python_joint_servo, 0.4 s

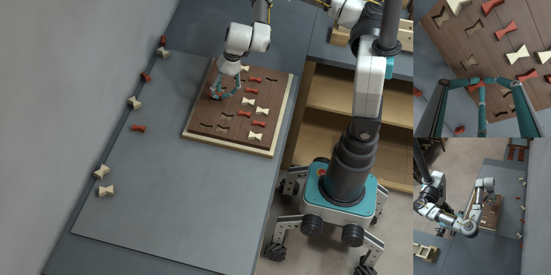R joints 104 17 -87 116 87 -95 -20, 533 76 880, 16 -3 -99, -48 87 -10, 11, tips 0 -13 198, 8 5 199, -11 6 199. Torso joints 227. Base. Camera 257 1370 2259, 15 -61 -78, -96 -27 2
arm.servo_j([1.814, 0.288, -1.527, 2.024, 1.511, -1.654, -0.357])
arm.gripper.move(0.011)
arm.move_thumb(0.000, -0.013, 0.198)
arm.move_index(0.008, 0.005, 0.199)
arm.move_middle(-0.011, 0.006, 0.199)
torso.move(0.227)
base.move(0.000, 0.000, 0.000)

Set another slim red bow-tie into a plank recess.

arm.servo_j([1.803, 0.289, -1.535, 2.024, 1.501, -1.648, -0.357])
arm.gripper.move(0.000)
arm.move_thumb(0.000, -0.004, 0.195)
arm.move_index(-0.003, -0.002, 0.194)
arm.move_middle(0.001, -0.001, 0.194)
